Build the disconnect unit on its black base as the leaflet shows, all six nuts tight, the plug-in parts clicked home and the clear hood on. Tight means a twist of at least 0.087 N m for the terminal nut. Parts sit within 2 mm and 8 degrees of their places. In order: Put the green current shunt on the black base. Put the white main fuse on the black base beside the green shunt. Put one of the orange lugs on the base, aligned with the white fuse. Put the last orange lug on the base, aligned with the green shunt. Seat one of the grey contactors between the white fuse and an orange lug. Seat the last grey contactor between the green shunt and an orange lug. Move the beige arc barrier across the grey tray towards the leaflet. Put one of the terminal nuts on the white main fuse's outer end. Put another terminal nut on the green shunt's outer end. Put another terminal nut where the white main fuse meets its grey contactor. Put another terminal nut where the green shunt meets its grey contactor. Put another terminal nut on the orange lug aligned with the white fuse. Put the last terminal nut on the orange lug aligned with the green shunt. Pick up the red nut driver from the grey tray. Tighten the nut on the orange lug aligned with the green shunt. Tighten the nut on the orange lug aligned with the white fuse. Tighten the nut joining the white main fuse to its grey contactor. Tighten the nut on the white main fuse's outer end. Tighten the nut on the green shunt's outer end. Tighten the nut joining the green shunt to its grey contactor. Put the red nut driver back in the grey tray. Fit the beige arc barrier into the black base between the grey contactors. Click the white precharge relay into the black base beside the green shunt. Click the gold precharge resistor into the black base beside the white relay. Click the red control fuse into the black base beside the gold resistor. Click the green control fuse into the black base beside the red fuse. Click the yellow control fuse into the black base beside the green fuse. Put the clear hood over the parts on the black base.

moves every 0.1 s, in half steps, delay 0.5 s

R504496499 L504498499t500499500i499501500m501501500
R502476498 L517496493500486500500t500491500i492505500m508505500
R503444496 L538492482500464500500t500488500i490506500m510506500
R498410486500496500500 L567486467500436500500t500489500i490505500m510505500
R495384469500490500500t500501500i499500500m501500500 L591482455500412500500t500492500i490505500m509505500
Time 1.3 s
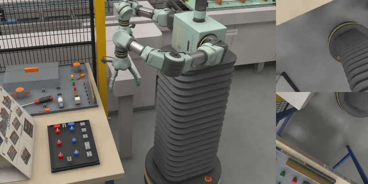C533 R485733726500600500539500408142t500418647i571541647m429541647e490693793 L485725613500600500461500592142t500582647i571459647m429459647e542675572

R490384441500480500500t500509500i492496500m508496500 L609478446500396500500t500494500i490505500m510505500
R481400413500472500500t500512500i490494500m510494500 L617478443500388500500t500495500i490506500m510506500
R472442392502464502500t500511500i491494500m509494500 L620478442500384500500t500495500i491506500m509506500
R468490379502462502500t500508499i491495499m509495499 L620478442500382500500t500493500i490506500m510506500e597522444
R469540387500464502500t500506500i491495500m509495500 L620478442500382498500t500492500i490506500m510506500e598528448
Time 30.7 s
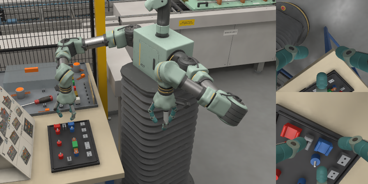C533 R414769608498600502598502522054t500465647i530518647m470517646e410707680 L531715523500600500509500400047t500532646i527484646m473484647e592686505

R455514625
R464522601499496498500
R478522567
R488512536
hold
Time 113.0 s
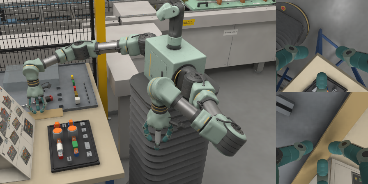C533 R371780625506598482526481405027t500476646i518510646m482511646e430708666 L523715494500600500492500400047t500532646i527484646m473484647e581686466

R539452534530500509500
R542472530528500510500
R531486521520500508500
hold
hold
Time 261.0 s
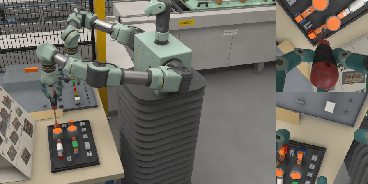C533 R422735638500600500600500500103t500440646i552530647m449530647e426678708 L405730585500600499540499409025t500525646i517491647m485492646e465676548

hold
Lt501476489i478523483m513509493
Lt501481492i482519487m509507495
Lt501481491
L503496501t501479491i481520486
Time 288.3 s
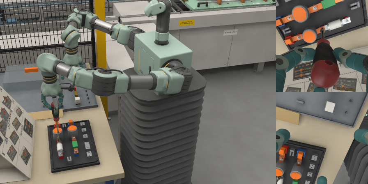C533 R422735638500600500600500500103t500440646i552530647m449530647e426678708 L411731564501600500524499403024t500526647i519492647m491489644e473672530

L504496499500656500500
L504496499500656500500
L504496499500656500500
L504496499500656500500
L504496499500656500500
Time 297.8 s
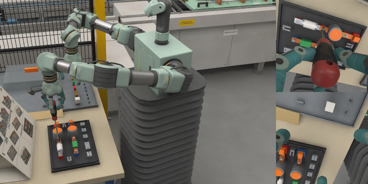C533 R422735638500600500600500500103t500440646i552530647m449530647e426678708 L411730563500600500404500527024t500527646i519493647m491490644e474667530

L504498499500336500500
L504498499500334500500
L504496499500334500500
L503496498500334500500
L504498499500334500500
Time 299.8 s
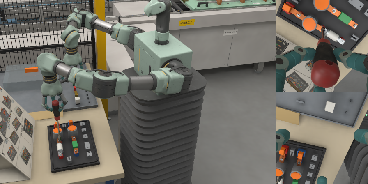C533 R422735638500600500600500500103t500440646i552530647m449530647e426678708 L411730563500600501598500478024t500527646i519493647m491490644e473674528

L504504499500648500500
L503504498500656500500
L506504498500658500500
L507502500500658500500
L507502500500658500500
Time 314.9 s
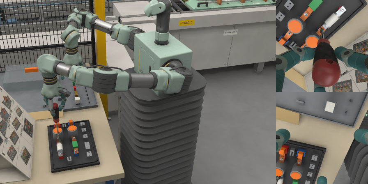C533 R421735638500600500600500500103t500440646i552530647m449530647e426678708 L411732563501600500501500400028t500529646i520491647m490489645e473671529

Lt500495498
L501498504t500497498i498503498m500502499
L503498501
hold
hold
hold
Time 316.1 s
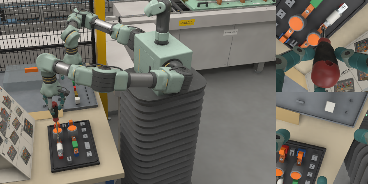C533 R422735638500600500600500500103t500441646i552530647m449530647e426679708 L410732565501600500501500400028t500529646i520491647m489489645e472671532

R457544368408480482500t500511500i489494500m511494500 Lt500497500
R456544366408482485500t500512500i489494500m511494500
R456544366406484489500t500512500i489494500m510494500
R458546366408488489500t500506498i492496497m507496497
R470548366420492491500t500502500i497498500m503498500
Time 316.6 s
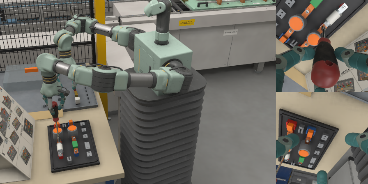C533 R416741620515592463598490514070t500456647i537521647m464521647e425694710 L410732565501600500501500400028t500529646i520492647m489489644e472671532

R486548367435496493500t500504499i494497498m505497498
R505542381456498496500t500512496i485492494m514492494
R516532402474500498500t500501500i499499500m501499500 Lm500501500
R518520437t500506498i492495497m509495497 Lt500497499
Rt500495503i508504504m492504504
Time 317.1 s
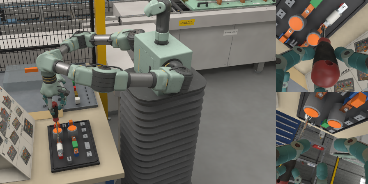C533 R409748596530558424595493531038t500473646i524514647m477514646e425714703 L410732565501600500501500400028t500529646i520492647m489489644e472671532

hold
R505498497
Ri503502501m497502501
Lm501501500
R508500490
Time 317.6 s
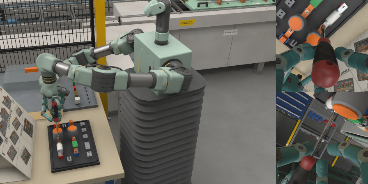C533 R408755573533531411594500535020t500479644i515508644m486508643e426733685 L410732565501600500501500400028t500529646i520492647m489489644e472671532

R513504477
R518510462
R522514454 Lt500497498
R518512459
R513508472
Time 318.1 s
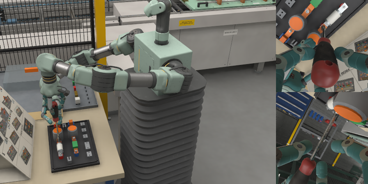C533 R408756572533531411594500534033t500475647i521512647m479512646e426733685 L410732565501600500501500400028t500529646i520492647m489489645e472671532

Lt500497499
hold
hold
Rt500504500i496498500m503498500 Li498502499
R504496499t500505500m504498500
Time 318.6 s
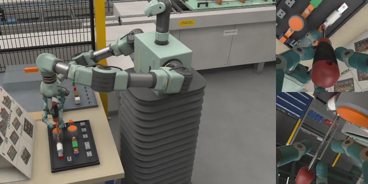C533 R411758565533531411594500535033t500475647i521512647m479512646e426735679 L410732565501600500501500400028t500529646i520492647m489489645e472671532

Rt500505500i495497500m504498500
Rt500505500i495497500m504498500
Rt500505500i495497500m504498500 L504496499t500496500
Rt500505500i495497500m504498500
Rt500505500i495497500m504497500
Rt500505500i495497500m504497500
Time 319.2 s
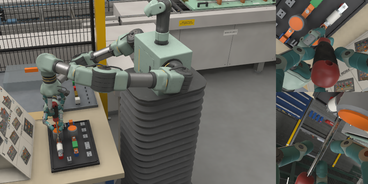C533 R411759564533531411594500534027t500479647i519511647m481511647e426735679 L410732565501600500501500400028t500529646i520492647m489489645e472671532

Rt500505500i499499499m504497500 Lm500500499
Rt500500499m505498500
Rt500499499m505497500 Li498503499
Rt500505498i494496498m504498498 Lt500497498m500501500
Rt500510496i489493495m507495495
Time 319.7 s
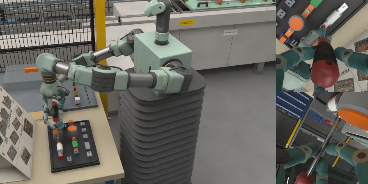C533 R411758564533531411594500534013t500486647i512507647m487508647e426735679 L410732565501600500501500400028t500529647i520491647m489489645e472671532

Rt500514494i485490492m511493492
hold
Ri492491494m509493493
Rm509492493 Li498504499m501502500
Ri494490494
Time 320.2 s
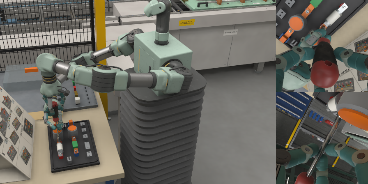C533 R411758564533531411594500535008t500487647i510507647m491505647e426735679 L410732565501600500501500400029t500528646i520491647m489488644e472671532

hold
Lt500506500i508498499m488496501
Lt500507500i509496499m483495501
Ri494490495m508492494 Lt500508501i509494499m480494501
Rt500509496i499493499m503496498 Lt500502501i504495500m489497501
Rt500506497i494495496m506499497 L505496497t500498501i501496501
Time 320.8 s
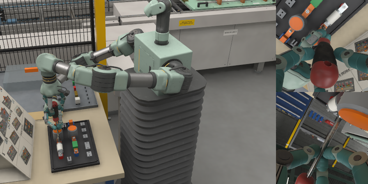C533 R411758564533531411594500535003t500489646i506506645m493505645e426735679 L410732565501600500501500400028t500528646i520491647m489489645e472671532

Rt500504498i496497498m503501499 L509496492t500496500m501500500
Ri497498498m502501499 L509494489i499499500m503501500
Lt500499500i499500500
hold
Ri497496498m504499498 Lm503502500
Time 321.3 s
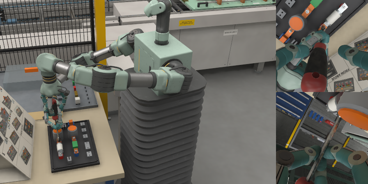C533 R411758564533531411594500534000t500491646i506504645m494501644e426735679 L410732565501600500501500400052t500535646i529486646m470483646e472671532

Rt500505498i495496497m505498498 L504498499
Rt500506497i494495496m506497497
Rt500507496i493494495m508497496 Lm503502499
Rt500508496i491493494m509496495
Rt500509495i490493493m510495494
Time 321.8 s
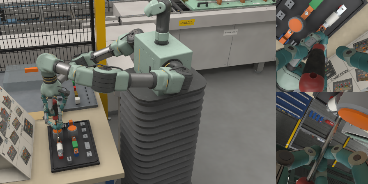C533 R411758564533531411594500535000t500491646i506505645m493503644e426735679 L411732564501600500501500400049t500532646i528484647m471483647e473670530

L504498499500498500500
L506498501500488500500
L506496506500478500500
L507496507500470500500
L508496509500466500500
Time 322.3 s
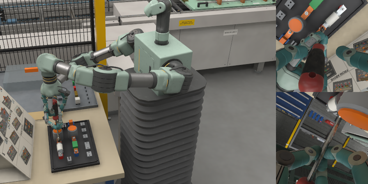C533 R411758564533531411594500535000t500492645i505505645m494503644e426736679 L411732564501600500501500400049t500532647i528484647m472484647e473670530

L508498509500464500500
L508498512500464500500
L507498510500464500500m503502499
L507498510500464500500
L507498510500464500500
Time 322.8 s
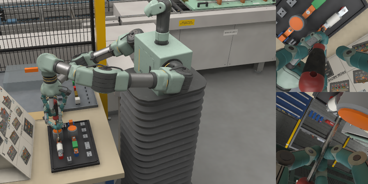C533 R411758564533531411594500535000t500492645i505505644m494502644e426736679 L411732564501600500512500401048t500532647i528484647m472484647e473670531

L507498510500466500500
L504496507500474500500
hold
hold
L504498499
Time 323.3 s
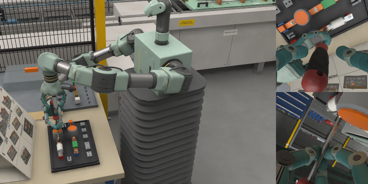C533 R412758564533531411594500535000t500492645i505505644m494503644e426736679 L411732566501600500533500406048t500532647i528484647m472484647e473671531

hold
hold
L503498501t500498499i497501499m503502499
L498498501t500493498i491505497m509505497
L497498502t500486496i482510493m518510493
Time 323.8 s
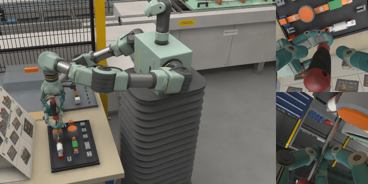C533 R412759564533531411594500535000t500492645i505505644m494503644e426736679 L412732568501600500548500413048t500532647i528484647m472484647e472671531

L495496503t500486495i482510492m519511492
L497496502t500485494i481511490m523512488
L497496502t500490495i482509490m523510488
Lt500496499i488504495m516506493
Lt500501500i492501497m511504495
hold
Lt500499500i492501497m511503496
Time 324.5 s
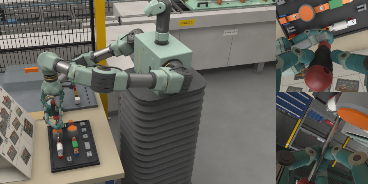C533 R412758564533531411594500535000t500492645i505505644m494503644e426736679 L411732568501600500548500412027t500520643i518491643m478490645e471672533

Lt500498499m512503495
Lt500497499i490502496m513504495
Lt500497499m513505494
hold
L504494499t500497499i489502496m514505494
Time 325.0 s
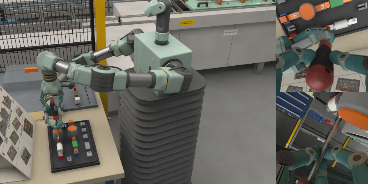C533 R411758564533531411594500534000t500492645i505505644m494503644e426736679 L410732568501600500548499412028t500521643i519492643m478490645e471672534

hold
Li489503495
Lt500496498i488503495m515506493
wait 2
Rt500506496i493494495m507497495 Lt500499500i491501497m512504495
Rt500496499i503500499m498502499 Lt500502501i494499498m509502497
Rt500485501i514506502m487509502 Lt500503501i496498499m507501497
Rt500482502i518508502m483511503 Lt500503501i497497499m505500498
Rt500485502i518508502m483511503 Lt500503501i499499500m504500499
Ri511505501m491505501 Lt500503501i500499500m503499499
Ri504502500m497501500 Lt500503501i500499500m502499499
Lt500499501i497501500m505501499
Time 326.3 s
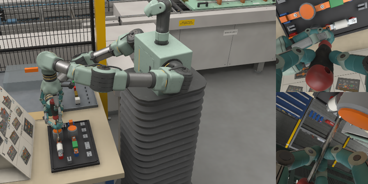C533 R411758564533531411594500534000t500491645i505505644m493503644e426735679 L410732568501600500548500412028t500521643i519491644m478490645e471671533

Ri499499500 Lt500498500i496501500
hold
Lt500498500i495501499m505502499
hold
Lt500496499i491503497m509504497
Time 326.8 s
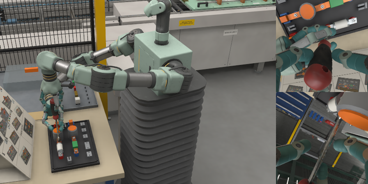C533 R411758564533531411594500534039t500473647i524514646m476514646e426735679 L410732568501600500548500412033t500525645i521489645m478489645e471671533

Lt500489495i483509491m518509491
Lt500482491i475513485m527513484
Li475512485
Lt500488494i479508489m521510488
Lt500492496i482506492m517508491
hold
R503498501 Lm518508491
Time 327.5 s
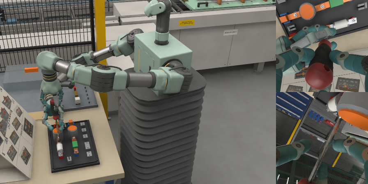C533 R411758564533531411594500534039t500473647i524513646m476514646e426735679 L410732568501600500548500412026t500520644i520492644m480491645e471671533

Lt500491496
R495492518
R487482542
R476470576507500503500 L505496497
R471464604519500507500t500498500i501501500m499501500 L506496494
R470460624539500512500t500490500i509506500m492505500 L508496490
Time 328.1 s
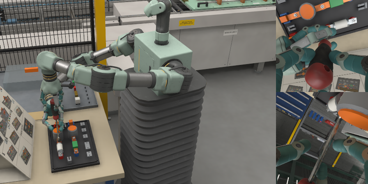C533 R411759564533531411594500534039t500473647i524513646m476514646e426735679 L410732568501600500548500412027t500520644i520492645m480490645e471671533

R475464635561502519500t500482500i516510500m484509500 L507496486i481505491
R478468640579502524500t500476500i521513500m479512500 L508498483
R481472640591504528500t500476500i521512500m479512500 L508498480
R480474639595504530500m485509500 L509498482
R480474639596506532500 L509496482
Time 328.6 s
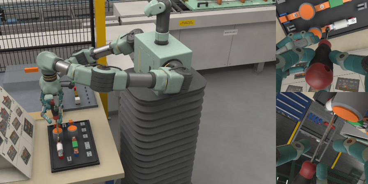C533 R406754579532539413594500534043t500470647i526515646m474515646e425728690 L410732568501600500548500412027t500520644i520492645m480491645e472671533

R479474637593506531500 L509496484
R480476632591506531500 L507496486
R483478615578506527500 Li482504492
R488482590566504523500
R494488559544504516500
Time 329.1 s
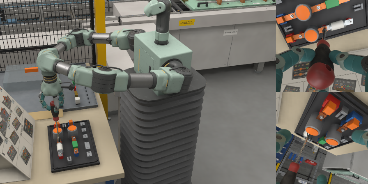C533 R402751607519584448595498531102t500440647i551529647m449529647e421700701 L411732565501600500548500412027t500520644i519491644m480491645e473671530

R497492531
hold
hold
hold
hold
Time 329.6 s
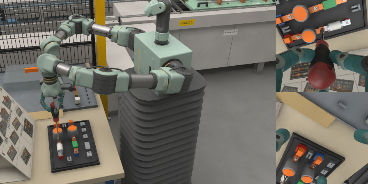C533 R398748629502600492596500527104t500440647i551530647m448530647e421685700 L411732563501600500548500412027t500520644i519491644m480491645e473671529

hold
L503496498500508500500
L503496498500546500500
L503496498500592500500
L504496499498628501500
L504496499498646501500t500489495i481505491m520508490
L504496499498652501500t500487494i478506490m523509488
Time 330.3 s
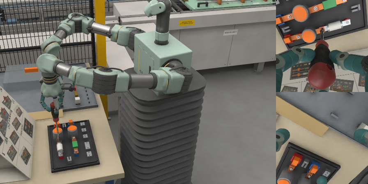C533 R397748632500600499597500526104t500440647i551530647m448530647e421682699 L411732563501600500548500412027t500520644i519491644m480491645e473671529

L504496499498654501500t500485492i476508487m526511485
L504496499498654501500t500484492i474509486m527511484
L504496499498654501500
L504496499500654500500
L504496499500654500500
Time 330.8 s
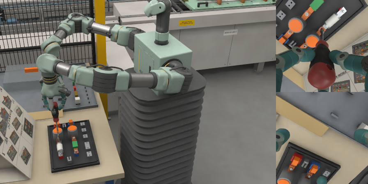C533 R397748632500600499597500526104t500440647i551530647m448530647e421682698 L411732563501600500484500401026t500520644i519491644m479491645e474669530

L503496501500654500500
L503496501501654502500
L504496499501654502500
L504496499501654502500
L504496499501652502500
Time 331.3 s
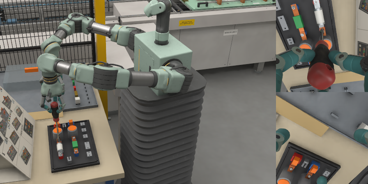C533 R397748632500600499597500526104t500440647i551530647m448530647e421682698 L411732563501600499407500464026t500519644i519491644m480491645e474667530

L504496499501652502500
L504496499500654500500t500491495i481505491m521507489
L504496499500654500500t500492496i483505493m520506491
L504496499500654500500m521505490
L504496499501654502500i484508493m523505490
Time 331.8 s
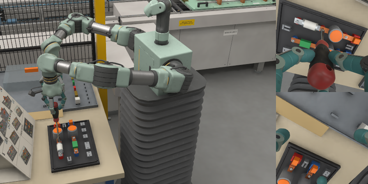C533 R397748632500600499597500526104t500440647i551530647m448530647e421682698 L411732563500600500422500563026t500519644i519491644m480491645e474666531

L504496499503654501500t500489494i482510490m526506487
L504496499502654499500t500487493i480513488m529507485
L503496498500654500500t500485492i479514487m532508483
L504496499500648500500i480515487
L504496499500610500500m532507482
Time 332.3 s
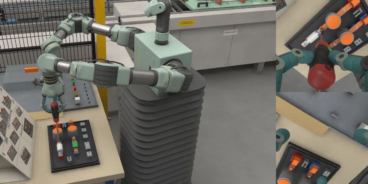C533 R397748632500600499597500526104t500440647i551530647m448530647e421682699 L411732563499600500514500599027t500520644i517488644m477492645e475664531

Li482516487m533506482
Li483517488
L504498499500496500500
Li484518488m534505482
hold
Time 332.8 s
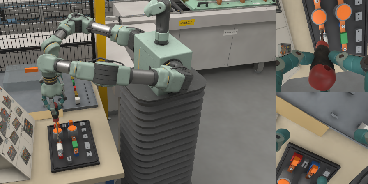C533 R397748632500600499597500526104t500440647i551530647m448530647e421682699 L411732563500600501591500541026t500519644i515487644m477493645e475664531

hold
hold
L504498499500482500500t499485492i483518488m534504482
L504496499500466500500
L504492499500464500500t499485492i483519487
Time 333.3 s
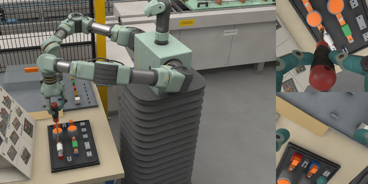C533 R397748632500600499597500526104t500440647i551530647m448530647e421682698 L411732563500600501596500528026t500520644i515488644m477492645e475664531

L506486498500474500500t499484492m530508483
L505478497t499484492i481516487m526510485
L506470498t499483491i479514486m524511485
L504462499t499483491m523512486
L504454499501496502500i476511485m520516486
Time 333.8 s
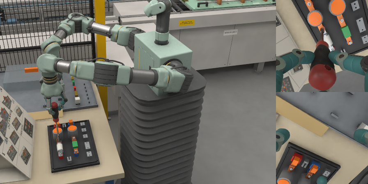C533 R397748632500600499597500526104t500440647i551530647m448530647e421682698 L411732563500600501592500539025t500520644i517490644m481488645e474664531

L508448497501468502500
L509462492500432500500t500489495i481505491m512514492
L508472483499392498500t500487494i480506490m514514491
L507482478499366498500t500485492i478508488m517515488
L509490477499352498500t500482491i476510486m521515486
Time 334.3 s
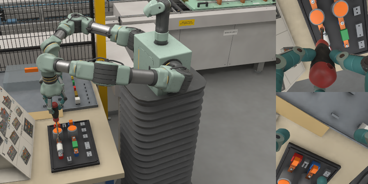C533 R397748632500600500597500526104t500440647i551530647m448530647e421682699 L411729563500600501589500546025t500521645i520494644m486486644e475661532

L510494479500346500500i477511486m521515485
L512494478500342500500
L512494478500342500500
L512496478500340500500
L510498479500342500500
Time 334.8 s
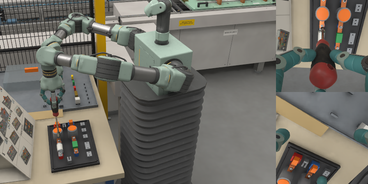C533 R397748632500600499597500526104t500440647i551530647m448530647e421682698 L412722561500600500550500587025t500522645i518492644m484488645e477659531

L510500479500342500500
L510500479500342500500
L510498479500342500500
L510498479500342500500
L510498479500340500500
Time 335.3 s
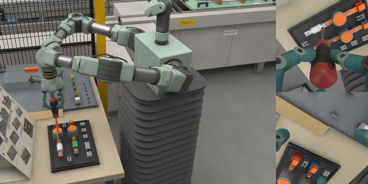C533 R397748632500600499597500526104t500440647i551530647m448530647e421682699 L413722557500600500449500586024t500521645i518493644m485488644e478659528

L510500479500340500500
L510500479500340500500
L510500479500342500500
L509500477500342500500
L510500476500342500500i478511487m521514486
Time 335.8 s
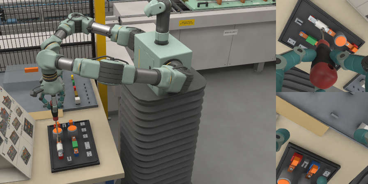C533 R397748632500600499597500526104t500440647i551530647m448530647e421682699 L414722553500600500400500496024t500521645i518493644m485488644e480659525

L512502478500342500500
L512502478500342500500
L510504479500340500500
L509504477500340500500
L510508479500340500500
